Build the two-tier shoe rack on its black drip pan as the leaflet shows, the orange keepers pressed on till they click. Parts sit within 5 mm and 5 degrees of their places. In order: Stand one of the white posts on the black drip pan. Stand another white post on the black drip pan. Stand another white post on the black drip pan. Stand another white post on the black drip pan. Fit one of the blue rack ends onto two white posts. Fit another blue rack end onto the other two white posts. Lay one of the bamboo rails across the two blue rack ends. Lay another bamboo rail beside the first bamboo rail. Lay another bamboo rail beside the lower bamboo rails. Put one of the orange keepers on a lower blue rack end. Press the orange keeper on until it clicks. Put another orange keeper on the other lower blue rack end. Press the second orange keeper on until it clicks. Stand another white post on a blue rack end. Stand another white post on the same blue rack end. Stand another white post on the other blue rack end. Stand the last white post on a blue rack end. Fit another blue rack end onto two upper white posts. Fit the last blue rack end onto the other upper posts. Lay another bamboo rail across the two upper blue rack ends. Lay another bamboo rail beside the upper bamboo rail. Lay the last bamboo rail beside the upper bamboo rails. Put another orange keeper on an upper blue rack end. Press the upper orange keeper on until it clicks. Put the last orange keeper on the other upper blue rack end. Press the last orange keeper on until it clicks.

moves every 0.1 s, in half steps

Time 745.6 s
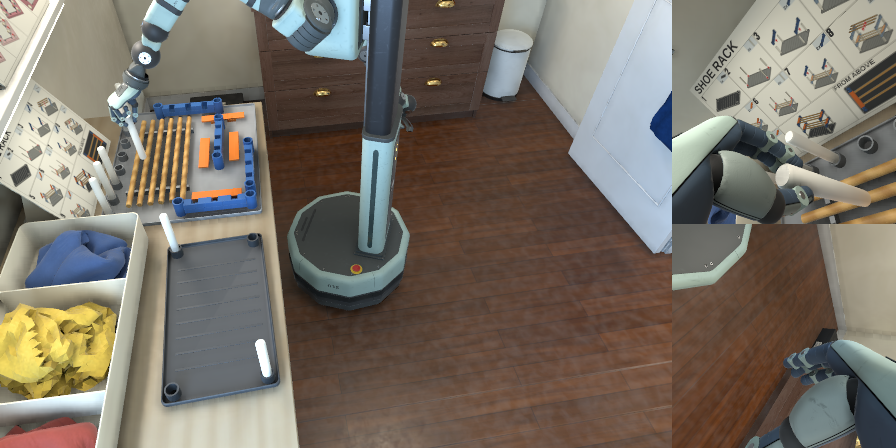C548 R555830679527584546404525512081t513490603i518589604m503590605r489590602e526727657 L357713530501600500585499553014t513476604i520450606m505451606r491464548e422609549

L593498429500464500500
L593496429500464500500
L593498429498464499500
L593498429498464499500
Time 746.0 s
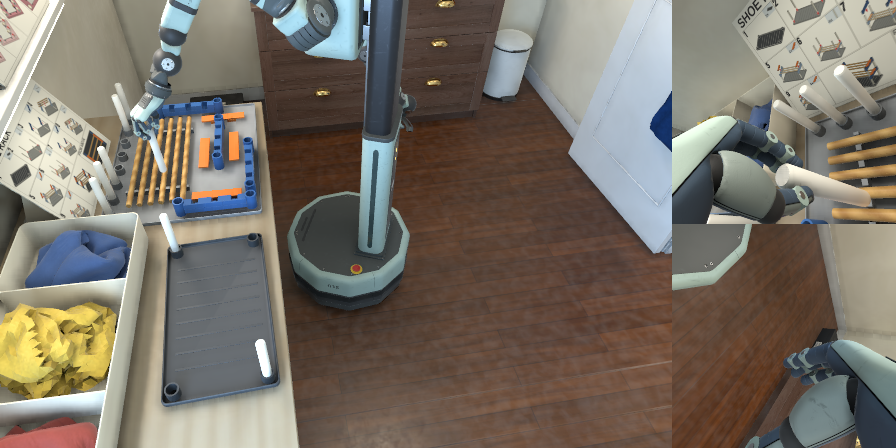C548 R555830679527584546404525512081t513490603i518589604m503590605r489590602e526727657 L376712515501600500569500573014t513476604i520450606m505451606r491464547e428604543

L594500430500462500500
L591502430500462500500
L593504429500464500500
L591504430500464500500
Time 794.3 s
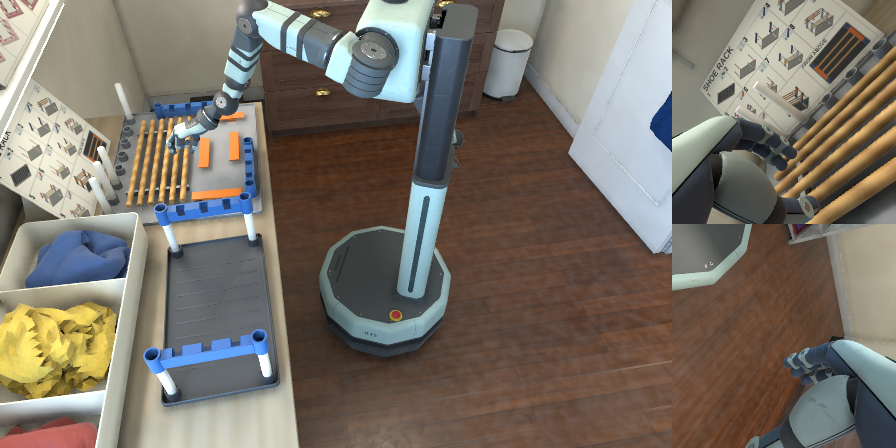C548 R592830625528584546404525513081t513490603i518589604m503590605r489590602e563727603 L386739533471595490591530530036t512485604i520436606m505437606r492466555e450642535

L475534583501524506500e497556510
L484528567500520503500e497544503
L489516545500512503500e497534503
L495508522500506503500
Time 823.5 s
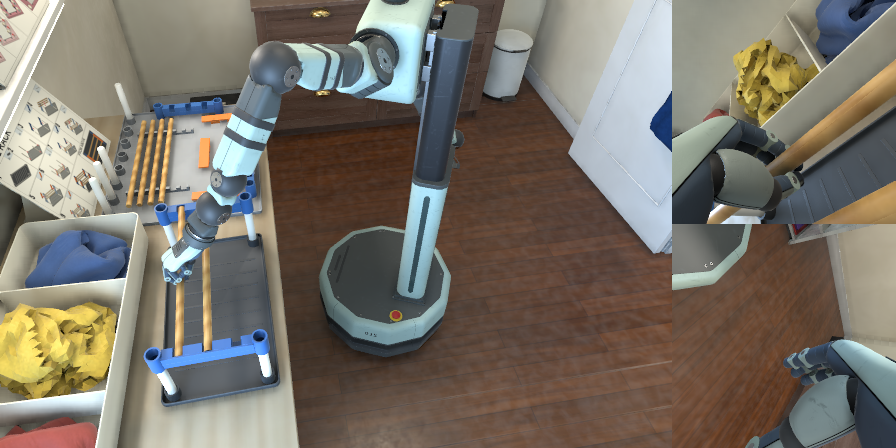C548 R592830624528584546404525513081t513490603i518589604m503590605r489590602e562727603 L416727410503600496590499543000t513462602i520452604m505452603r492464546e471624451

Lt500505500i500495500m500495500
Lt500513501i500489500m500490501r500501504
Lt500514502i500490501m500490502r500501505
Lt500511502
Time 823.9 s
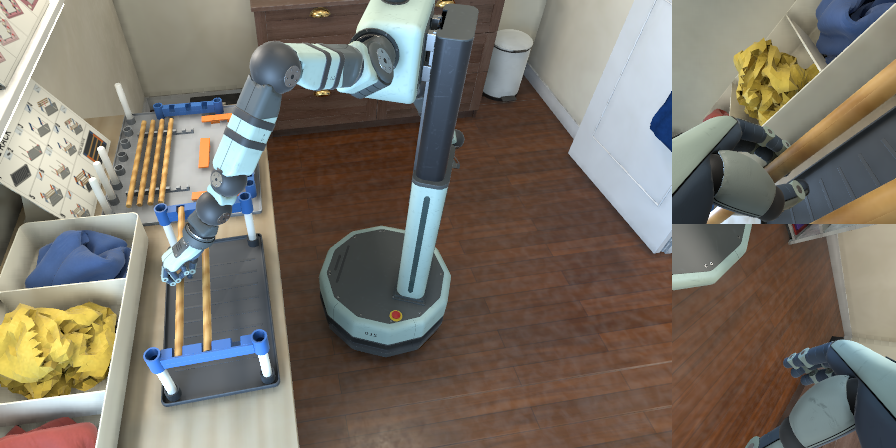C548 R592830624528584546404525513081t513490603i518589604m503590605r489590602e562727603 L416727410503600496590499543018t513473604i520442605m506443604r492464550e471624451

Lt500507501i500499501m500498501r500501504
Lr500501504
hold
Lr500501502
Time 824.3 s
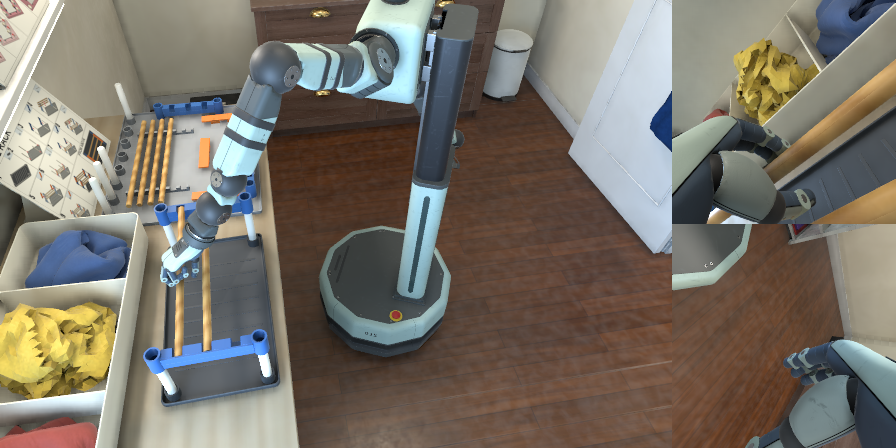C548 R592830624528584546404525513081t513490603i518589604m503590605r489590602e562727603 L416727410503600496590499543026t513480605i520441606m506441605r492466555e471624451

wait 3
L502496501
L502494501
L502490501
L502478501
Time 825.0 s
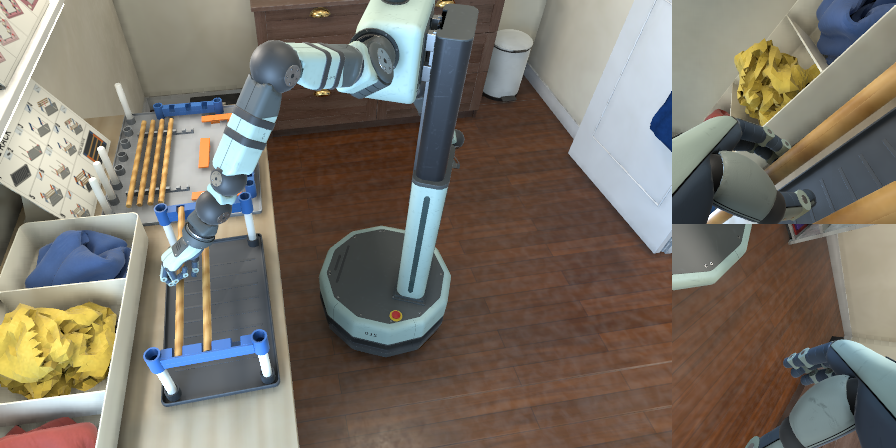C548 R592830624528584546404525513081t513490603i518589604m503590605r489590602e562727603 L416726409503600496590499543026t513480605i520441606m506441605r492466555e471623451

L502464504
L502448504
L501440508
L496454523499500502500e510466516
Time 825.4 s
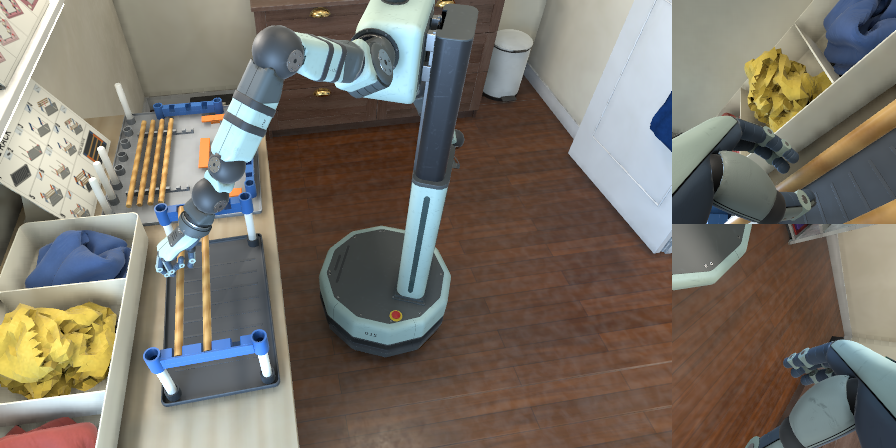C548 R592830624528584546404525513081t513490603i518589604m503590605r489590602e562727603 L416717410502600496590499543026t513480605i520441606m506441605r492466555e473617454

L487474544499502502500
L475486570499504504500
L467490593498506506500
L463490607496506507500
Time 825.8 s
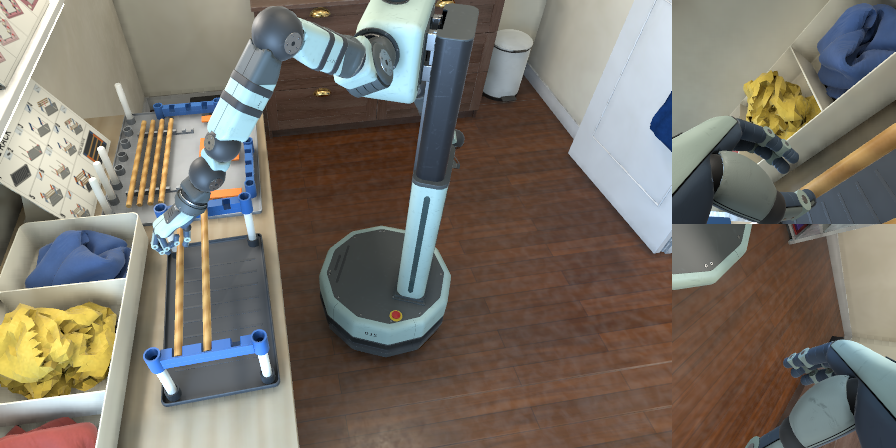C548 R592830624528584546404525513081t513490603i518589604m503590605r489590602e563726602 L412713420500600495591502541026t513480605i520441606m506441605r492466555e472611460

L464490613498508506500
L464488613499508507500
L464490613499506507500
L465494611498506509500
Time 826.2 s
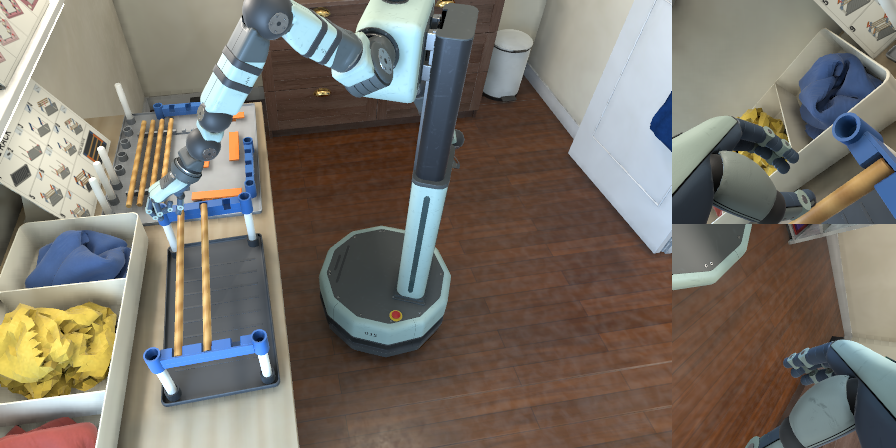C548 R592830624528584546404525513081t513490603i518589604m503590605r489590602e563726603 L403711446494600494593508536026t513480605i520441606m506441605r492466555e467607471

L464498613498506509500
L463512610499506507500
L465528608499508507500
L467540605499508507500
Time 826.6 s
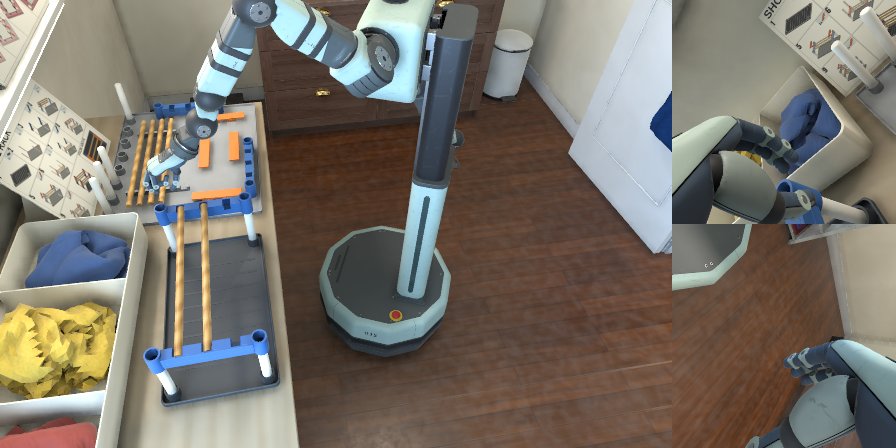C548 R592830624528584546404525513081t513490603i518589604m503590605r489590602e563726602 L394714468489599493594513532026t513480605i520441606m506441605r492466555e459609484

L467542603498506509500
L467542603498506509500
L467542605499506507500
L467540605499506507500
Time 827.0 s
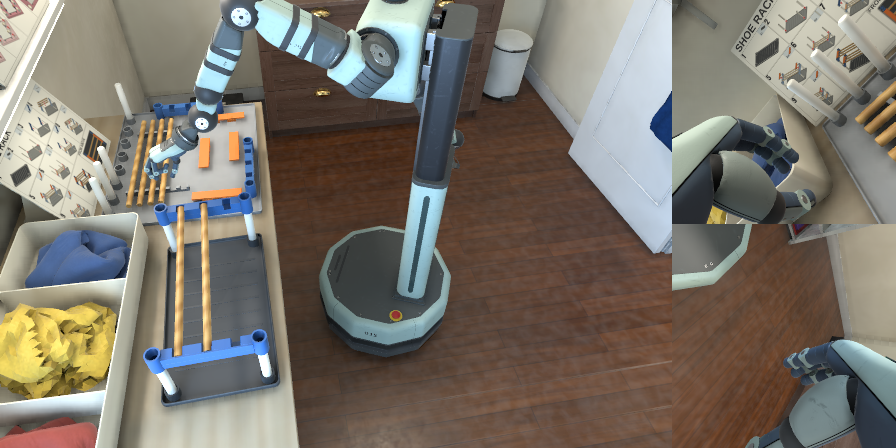C548 R592830624528584546404525513081t513490603i518589604m503590605r489590602e563726602 L387723490483598492594519527026t513480605i520441606m506441605r492466555e451618498

L467540603499508507500
L467542603499508507500
L467542603499506507500
L467542603500506510500
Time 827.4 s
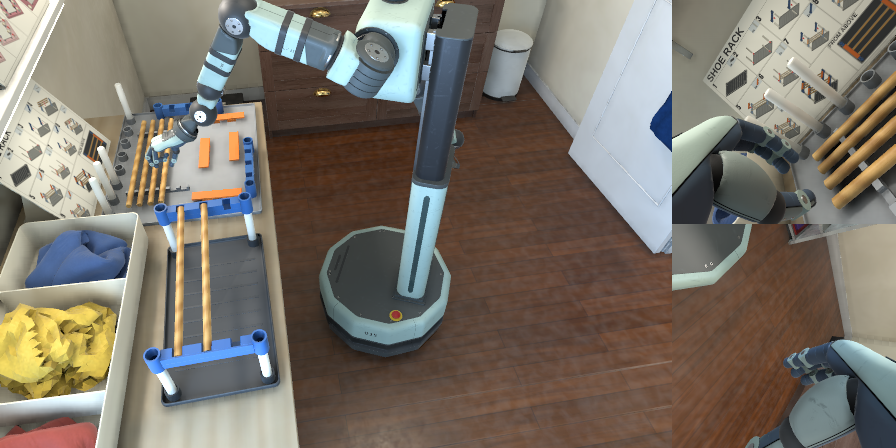C548 R592830625528584546404525513081t513490603i518589604m503590605r489590602e563726602 L380731508479597493595523523026t513480605i520441606m506441605r492466555e446630513

L467540603500506510500
L468542601499506507500
L468542601499506507500
L469540597501506508500
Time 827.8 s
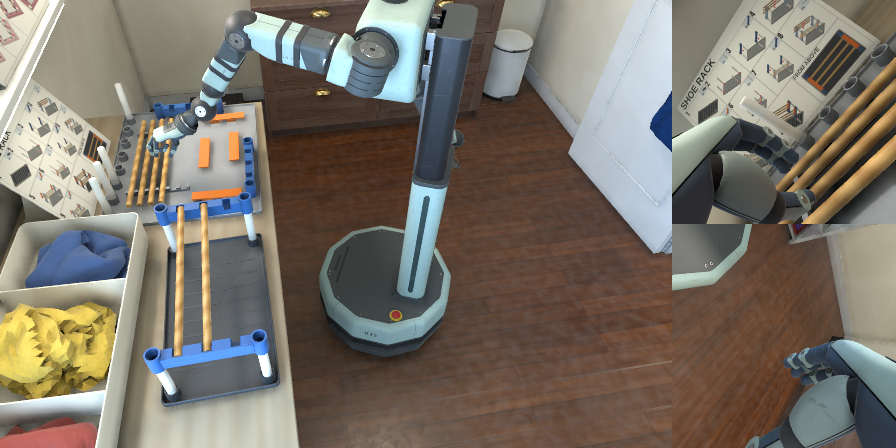C548 R592830625528584546404525513081t513490603i518589604m503590605r489590602e563726602 L372740530473596493594528519026t513480605i520441606m506441605r492466555e445645525

L472536591501506508500
L477528569499506507500
L485518547
L492508522500502503500
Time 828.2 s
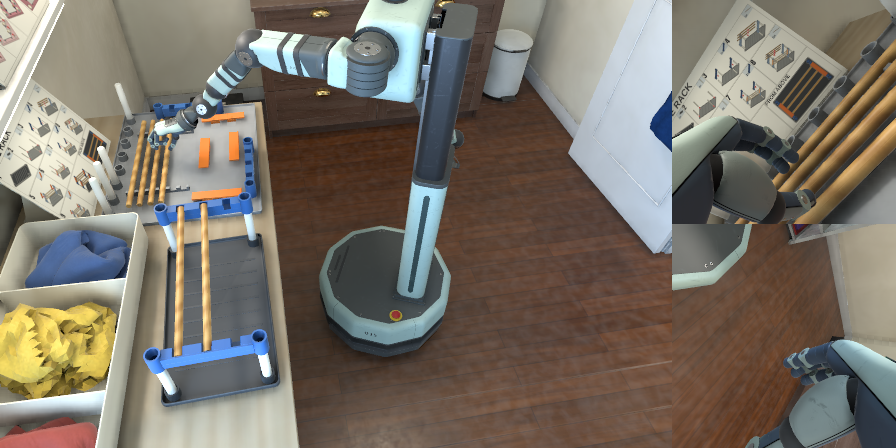C548 R592830625528584546404525513081t513490603i518589604m503590605r489590602e563726602 L366748548468595494593532515026t513480605i520441606m506441605r492466555e448660533

hold
hold
hold
hold
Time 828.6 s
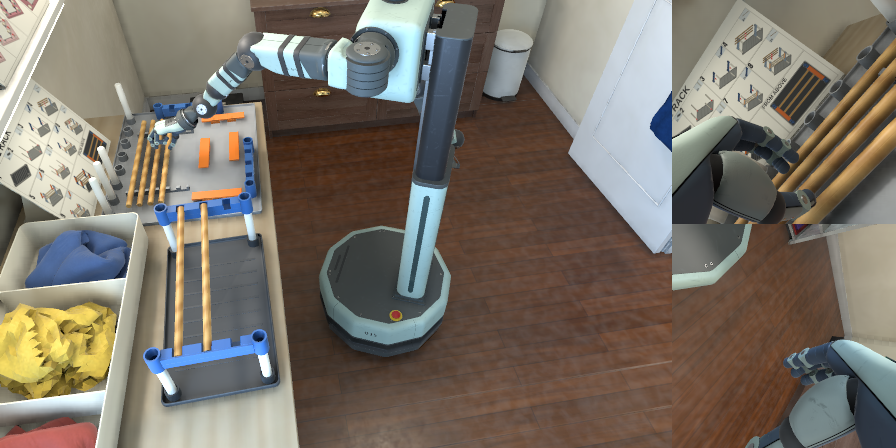C548 R592830625528584546404525513081t513490603i518589604m503590605r489590602e563726602 L366748549467594494593533514026t513480605i520441606m506441605r492466555e449661533

hold
L502498494
L501498493
hold
hold
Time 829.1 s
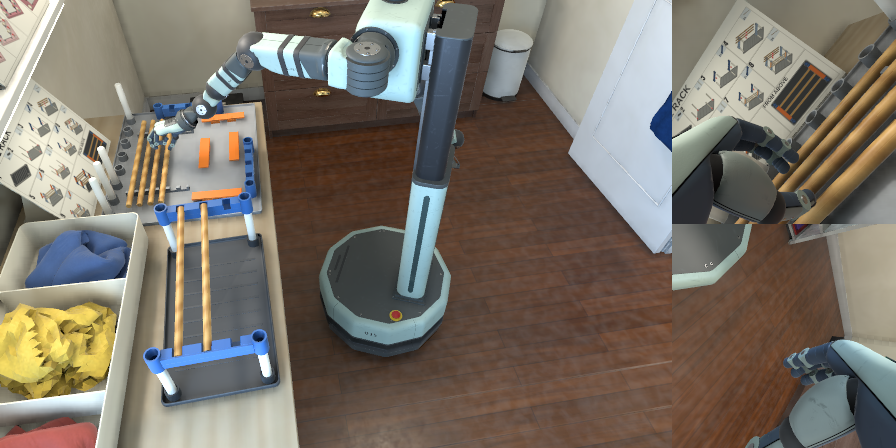C548 R592830625528584546404525513081t513490603i518589604m503590605r489590602e563726602 L366748548467594494593533514026t513480605i520441606m506441605r492466555e448661533

hold
L504510501t500499500i500501500m500501500
L506524502t500494499i500503499m500503499
L504532501t500499500i500502500m500502500
L501532498
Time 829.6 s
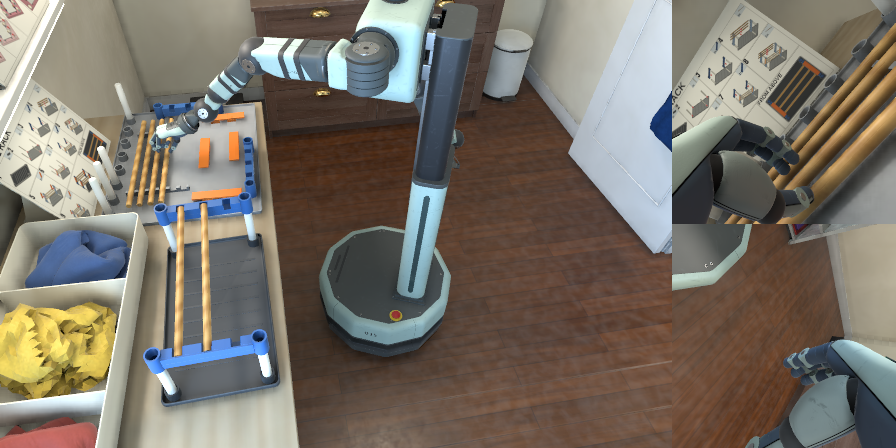C548 R592830625528584546404525513081t513490603i518589604m503590605r489590602e563726602 L366752548467594494593533514021t513477604i520443605m506443605r492466555e449666533

L501528498
L503524500
L503518500
L503512500
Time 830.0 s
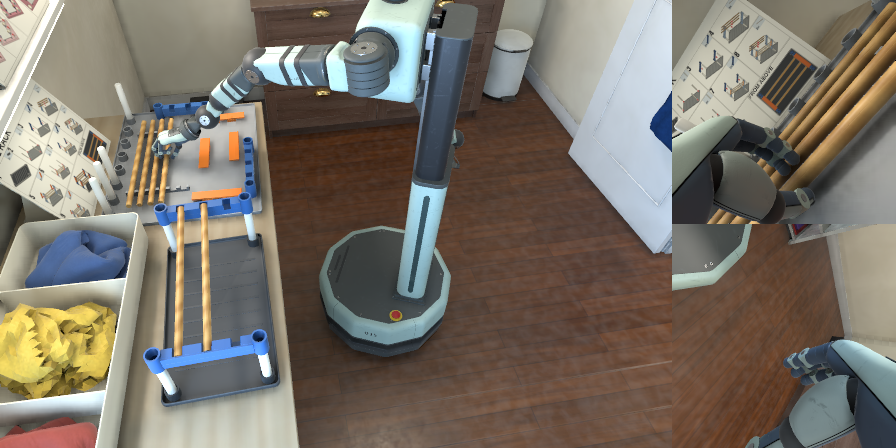C548 R592830625528584546404525513081t513490603i518589604m503590605r489590602e563726602 L366758548468594494593533514022t513478604i520443606m506443605r492466555e450672533

L501506498
hold
hold
hold
Lt500499500i500502500m500502500
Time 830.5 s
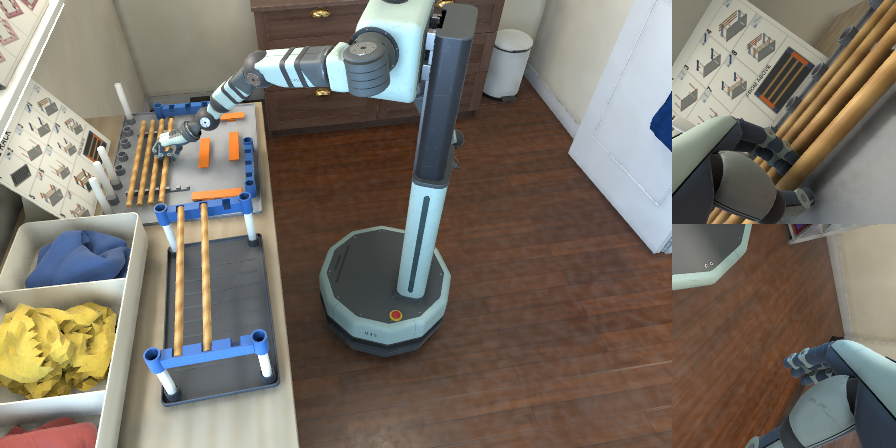C548 R592830625528584546404525513081t513490603i518589604m503590605r489590602e563726602 L366759548467594494593533514022t513478605i520443606m506443605r492466555e451674533

Lt500495500i500506500m500505500
Lm500505500
Lt500495500i500501500
Lt500495500m500500499
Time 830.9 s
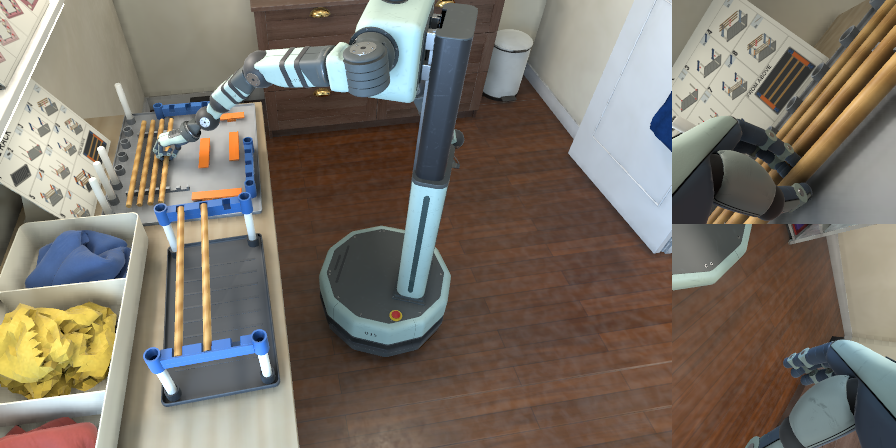C548 R592830625528584546404525513081t513490603i518589604m503590605r489590602e563726602 L366759548467594494593533514014t513473605i520446606m506447606r492466555e451673533

Lt500495500
Lt500498499i500505499m500504499
Lt501494498i499508498m499507498r500500499
L501498498t501490496i499510497m499509497r500500497
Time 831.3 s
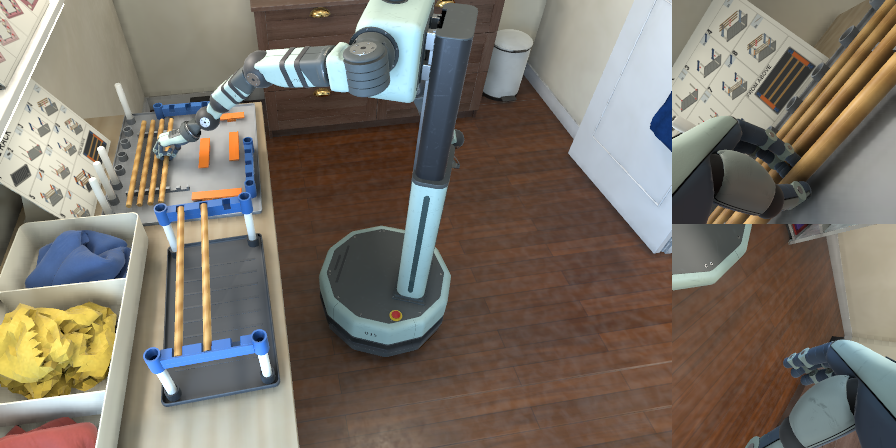C548 R592830625528584546404525513081t513490603i518589604m503590605r489590602e563726602 L366759548467594494593533514012t513472605i520447606m505447605r492466555e451673533

Lt501489496
Lt501489496i499507498r500500498
Lr500500498
Lr500500498
Lr500500498
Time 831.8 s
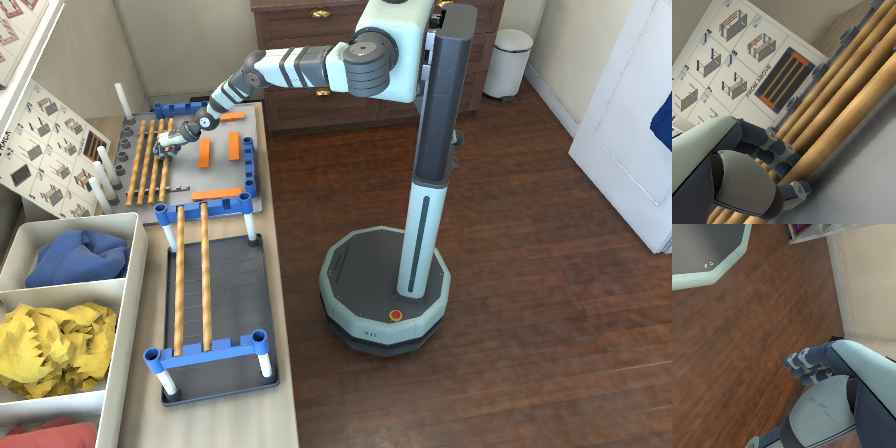C548 R592830625528584546404525513081t513490603i518589604m503590605r489590602e563726602 L366759548467594494593533514011t513471604i521448606m505448605r492466551e451673533

hold
L503494500i498508498r500500498
L503476500
L501452498
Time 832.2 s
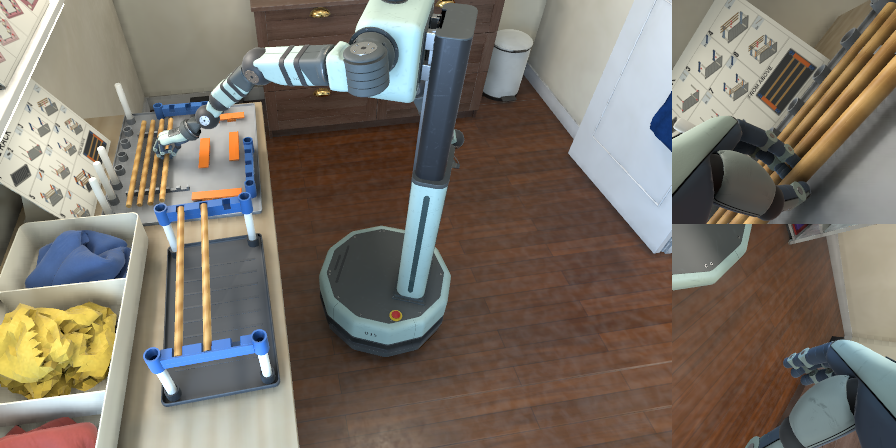C548 R592830625528584546404525513081t513490603i518589604m503590605r489590602e563726602 L366756549468594494593533514011t513472604i520448606m505448605r492466549e450672533

L502432491m500506498r500499499
L508422484501500498500
L519416464501500496500
L528412448499500494500t501488496i499506498m500505498r500499499
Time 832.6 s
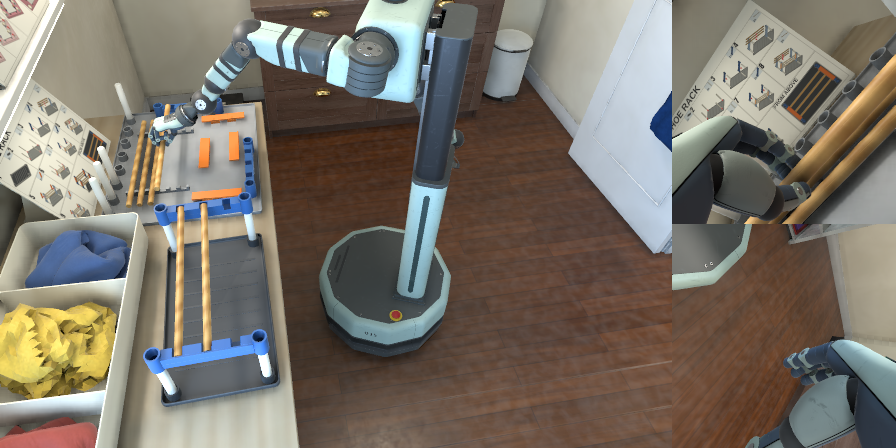C548 R592830625528584546404525513081t513490603i518589604m503590605r489590602e563726602 L368740544469595494594532514011t512472604i520449606m505448605r492465548e447652531

L535414436501498493500
L538416433501498493500
L539420428501500493500
L543426424501500493500
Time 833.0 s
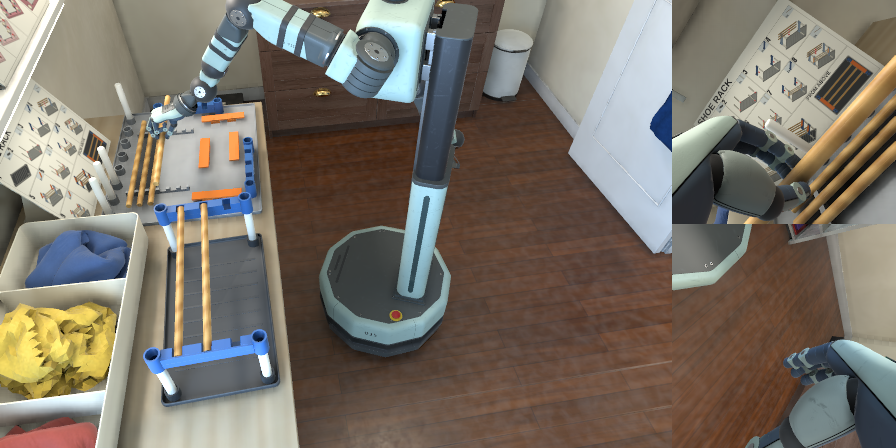C548 R592830625528584546404525513081t513490603i518589604m503590605r489590602e563726602 L375725532473596495595528515011t512472604i519449606m506448605r492465547e449629522

L545432418501498493500
L546440413501498493500
L547448412502500491500
L550454409502500491500
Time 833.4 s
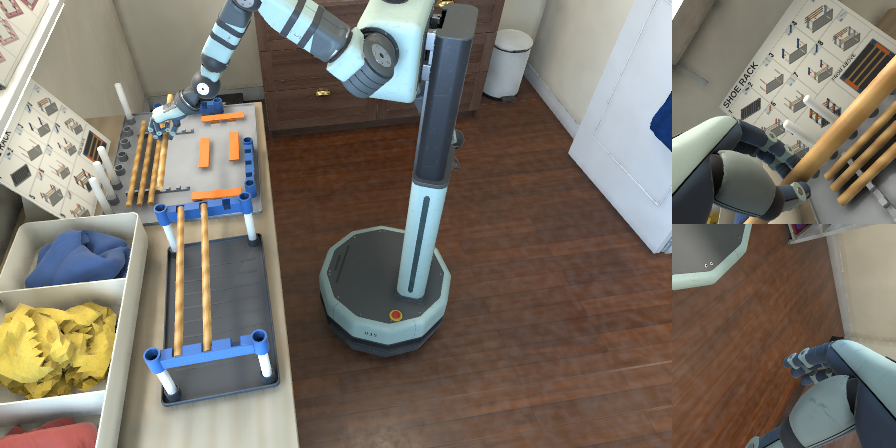C548 R592830625528584546404525513081t513490603i518589604m503590605r489590602e563726602 L386711512479598496596522516011t512472604i519449606m506448605r492465547e455612508

L551460407501498493500
L553466404499498494500
L553474404501498493500
L555480403501500493500
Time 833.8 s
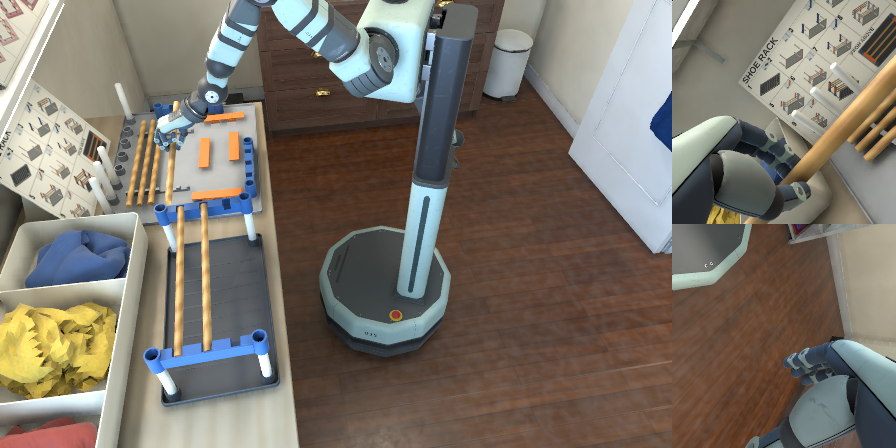C548 R592830625528584546404525513081t513490603i518589604m503590605r489590602e563726602 L397705493483599497597517517011t512472604i519449606m506448605r492465547e464602492

L555486400501500493500
L555490400501498493500
L556496401501498493500
L556502404501500493500e547496437
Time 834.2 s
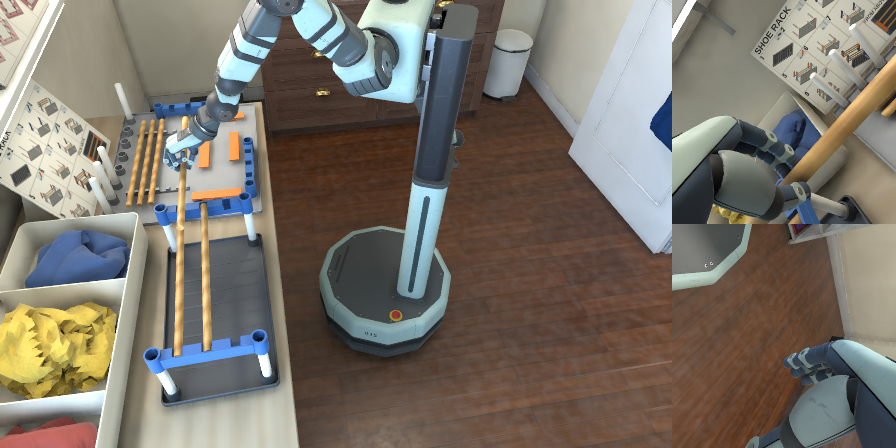C548 R592830624528584546404525513081t513490603i518589604m503590605r489590602e563726602 L406704475487599497598513518011t512472604i519449606m506448605r492465547e474599475

L556510404501500493500e531496466
L556514404501498493500e510498490
L555514405501498493500e494504501
L555514403501498493500e484512500
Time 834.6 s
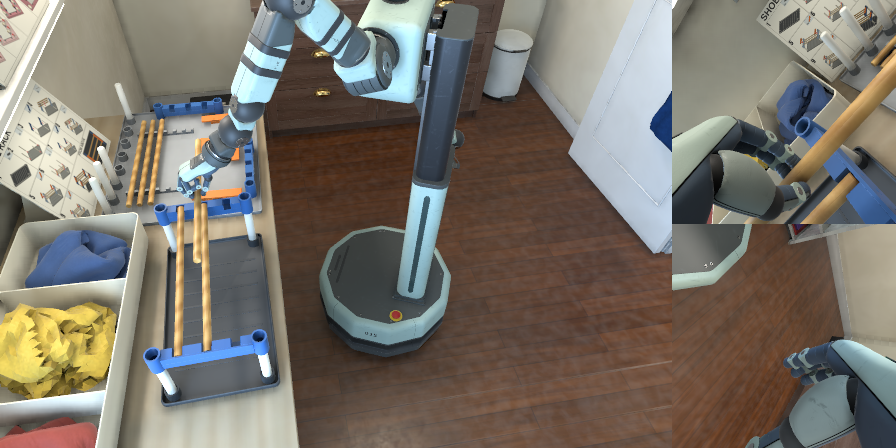C548 R592830624528584546404525513081t513490603i518589604m503590605r489590602e563726602 L420707452493600498598507519011t512472604i519449606m506448605r492465547e478599470

L555516403501498493500e477522494
L556516404501500493500e482528478
L555516405502500494500e487532466
L555516405501498496500e492536457
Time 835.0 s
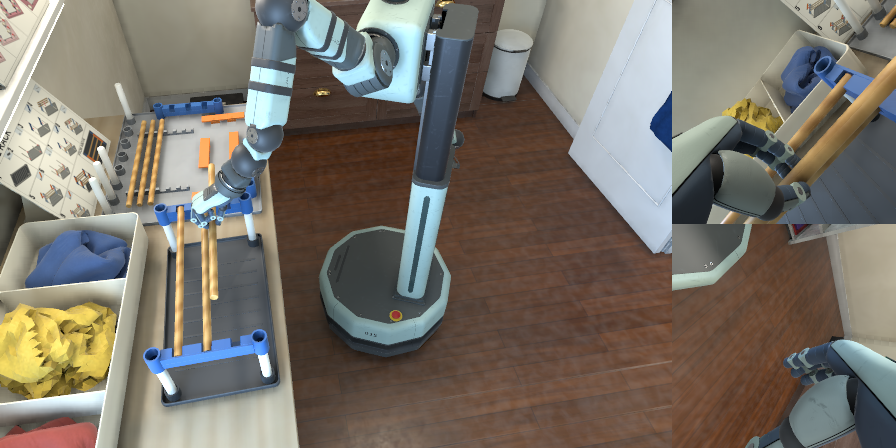C548 R592830624528584546404525513081t513490603i518589604m503590605r489590602e563727603 L431710432498600500598502519011t512472604i519449606m506448605r492465547e474604466

L552516408499498494500e504534451
L548514417499500494500e515532450
L538510438501500496500
L527506458
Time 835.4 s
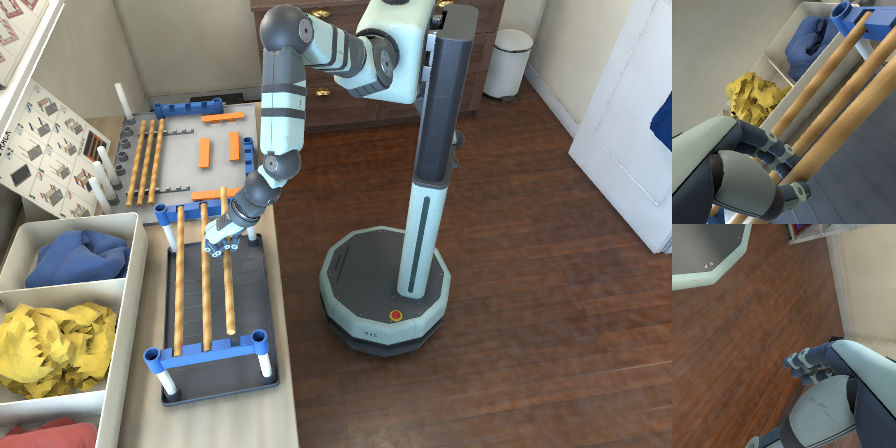C548 R592830624528584546404525513081t513490603i518589604m503590605r489590602e562727603 L440713416501600500598499519011t512472604i519449606m506448605r492465547e476611457

L514500480
hold
L500498503
hold
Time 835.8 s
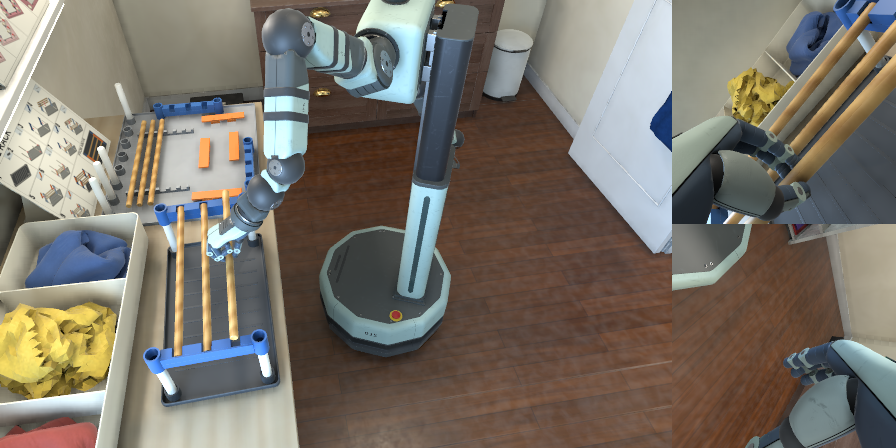C548 R592830624528584546404525513081t513490603i518589604m503590605r489590602e562727603 L441713415501600500598499520011t512472604i519449606m506448605r492465547e477612455

hold
hold
L502498504
L501498506
hold
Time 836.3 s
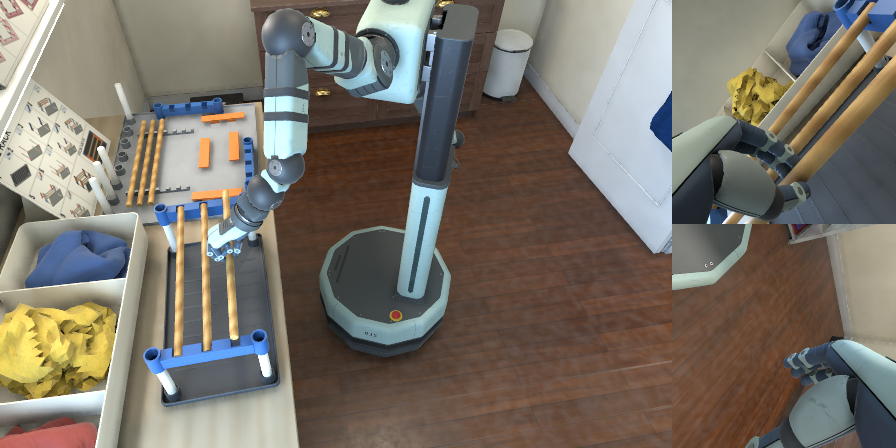C548 R592830624528584546404525513081t513490603i518589604m503590605r489590602e562727603 L441714415501600500598499520011t512472604i519449606m506448605r492465547e477611455

hold
hold
L502504504504500501500
L501510506507498501500e491514492
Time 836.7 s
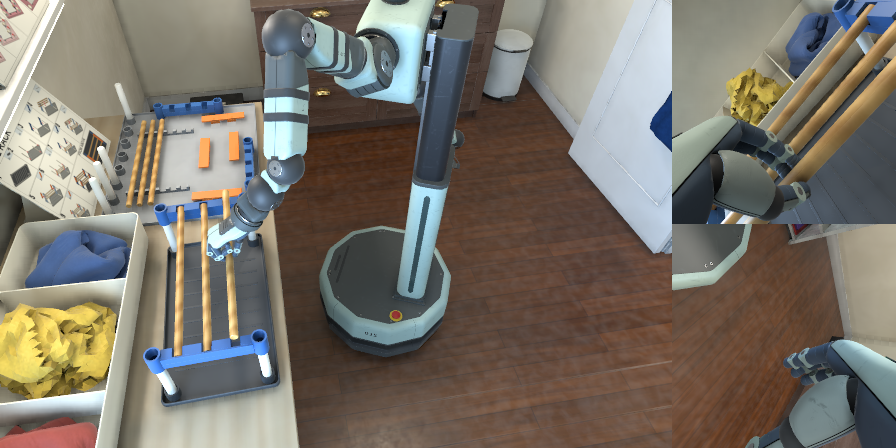C548 R592830624528584546404525513081t513490603i518589604m503590605r489590602e562727603 L441714415501600501598499520011t512472604i519449606m506448605r492465547e477612455

L500518503507498501500e486522491
L500520500506500502500e490524487
L501518498e496522486
L504512495
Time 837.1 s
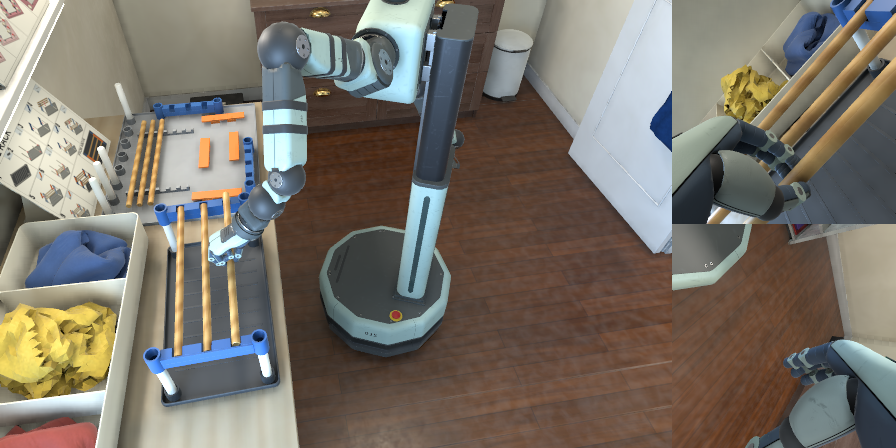C548 R592830624528584546404525513081t513490603i518589604m503590605r489590602e563727603 L441718415500600505598499520011t512472604i519449606m506448605r492465547e475616452

L504508495
L501506498498500499500
L502510501496500499500
L500512503493500499500
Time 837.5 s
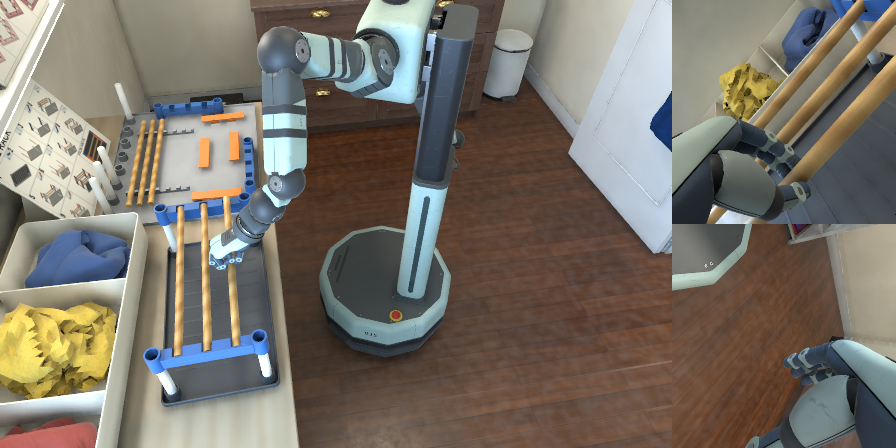C548 R592830624528584546404525513081t513490603i518589604m503590605r489590602e563727603 L441721414500600503598499520011t512472604i519449606m506448605r492465547e475618452

L501512506494500498500
L499508507496500499500
hold
hold
